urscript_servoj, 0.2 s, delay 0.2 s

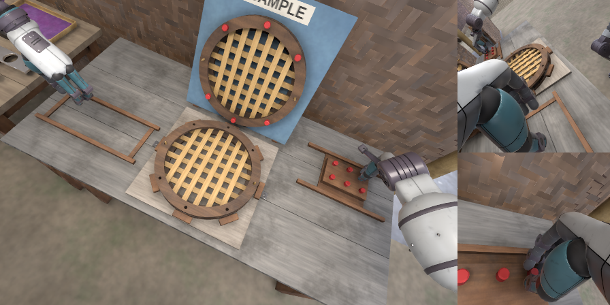R joints 142 57 -116 87 63 -63 72, 891 -481 48, 1 -1 -100, 84 -55 1, 7, tips 22 43 153, 34 70 154, 9 71 154. L joints 150 74 -103 91 134 -89 -75, 655 443 202, 1 -2 -100, 8 100 -2, 42, tips 21 -26 153, 29 -89 154, 6 -89 155. Torso joints 279. Base. Camera 386 -57 729, 48 7 -87, 37 -92 13
servoj([2.4841, 1.0015, -2.0193, 1.5179, 1.1004, -1.0977, 1.2613]) # right
rq_move(241) # right
set_thumb([0.022, 0.043, 0.153]) # right
set_index([0.034, 0.070, 0.154]) # right
set_middle([0.009, 0.071, 0.154]) # right
servoj([2.6173, 1.2834, -1.8056, 1.5961, 2.3365, -1.5473, -1.3045]) # left
rq_move(164) # left
set_thumb([0.021, -0.026, 0.153]) # left
set_index([0.029, -0.089, 0.154]) # left
set_middle([0.006, -0.089, 0.155]) # left
set_torso([0.279])
set_base([0.000, 0.000, 0.0000])

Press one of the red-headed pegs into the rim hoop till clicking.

servoj([2.5168, 1.0074, -1.9865, 1.5204, 1.1280, -1.1478, 1.2214]) # right
rq_move(255) # right
set_thumb([0.024, 0.057, 0.148]) # right
set_index([0.032, 0.062, 0.151]) # right
set_middle([0.009, 0.064, 0.151]) # right
set_index([0.029, -0.088, 0.154]) # left
set_middle([0.006, -0.089, 0.154]) # left
